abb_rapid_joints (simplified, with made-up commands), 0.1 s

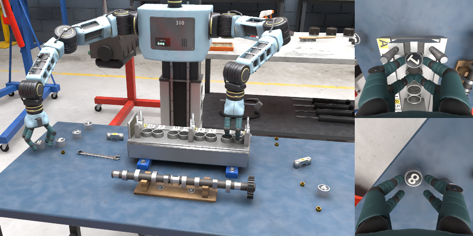R joints 84 47 -114 51 105 -65 -133, 559 -434 830, 0 0 -100, -71 71 0, 40, tips 19 -27 132, 19 29 131, -19 29 131, -19 -29 131. L joints 99 49 -114 84 -82 74 31, 535 292 920, 0 -1 -100, 100 -1 0, 29, tips 19 23 131, 19 -22 131, -19 -6 126, -19 7 126. Torso joints 716. Base. Camera 1732 320 1516, -90 -17 -41, -18 98 -1
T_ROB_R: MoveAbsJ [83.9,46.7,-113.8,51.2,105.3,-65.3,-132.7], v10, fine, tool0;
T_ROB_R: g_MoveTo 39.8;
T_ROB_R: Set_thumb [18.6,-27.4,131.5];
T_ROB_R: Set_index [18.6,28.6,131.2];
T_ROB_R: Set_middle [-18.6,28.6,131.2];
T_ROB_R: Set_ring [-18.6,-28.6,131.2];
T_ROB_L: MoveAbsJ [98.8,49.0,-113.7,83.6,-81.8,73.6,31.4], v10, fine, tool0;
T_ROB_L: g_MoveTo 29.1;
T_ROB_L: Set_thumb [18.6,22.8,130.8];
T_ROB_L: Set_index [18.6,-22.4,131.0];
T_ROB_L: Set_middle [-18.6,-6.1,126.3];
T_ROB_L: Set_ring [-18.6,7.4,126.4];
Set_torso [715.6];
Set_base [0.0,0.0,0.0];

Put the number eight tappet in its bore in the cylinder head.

T_ROB_R: MoveAbsJ [83.7,46.4,-113.7,50.7,105.5,-65.2,-133.1], v20, fine, tool0;
T_ROB_R: g_MoveTo 16.9;
T_ROB_R: Set_thumb [18.6,-21.5,131.5];
T_ROB_R: Set_index [18.6,20.7,131.2];
T_ROB_R: Set_middle [-18.6,20.7,131.2];
T_ROB_R: Set_ring [-18.6,-20.6,131.2];
T_ROB_L: MoveAbsJ [98.8,49.0,-113.7,83.7,-81.8,73.5,31.5], v10, fine, tool0;
T_ROB_L: g_MoveTo 30.5;
T_ROB_L: Set_thumb [18.6,24.8,130.9];
T_ROB_L: Set_index [18.6,-24.5,131.0];
T_ROB_L: Set_middle [-18.6,-8.1,126.3];
T_ROB_L: Set_ring [-18.6,9.5,126.4];
